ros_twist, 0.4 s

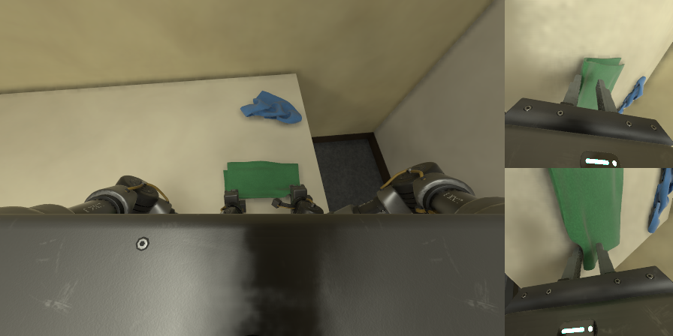R 367 -155 193, 63 5 -77, 77 6 64, 28. L 348 72 194, 63 5 -77, 77 6 63, 29. Base. Head 0 66. Camera 110 0 995, 41 0 -91, 0 -100 0

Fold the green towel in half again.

right_twist: {linear: {x: -0.026, y: -0.002, z: 0.052}, angular: {x: -0.01, y: 0.31, z: 0.00}}
right_gripper: {position: 0.032}
left_twist: {linear: {x: -0.024, y: 0.001, z: 0.050}, angular: {x: -0.02, y: 0.31, z: 0.00}}
left_gripper: {position: 0.032}
cmd_vel: {linear: {x: 0.000, y: 0.000}, angular: {z: 0.000}}
head: {pan: 0.00, tilt: 0.00}
